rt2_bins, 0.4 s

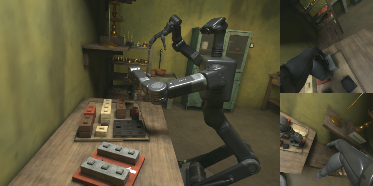R 406 -165 1240, 0 0 -100, 100 0 0, 96, tips 15 -12 123, 21 106 124, 4 106 125, -13 107 122, -28 104 102. L 531 17 904, 0 0 -100, -41 91 0, 33, tips 17 -13 125, 15 -79 126, 6 -43 65, -10 -41 57, -21 -40 52. Base. Camera 232 1209 1324, 19 -93 -31, -97 -22 8

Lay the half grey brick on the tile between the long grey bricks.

0 128 129 128 128 128 128 0 128 128 128 128 128 128 128 128 128 128 128 128 128 128 128 124 195 157 128 127 157 206 127 122 126 129 134 126 128 127 127 127 126 127 128 127 127 128 128 128
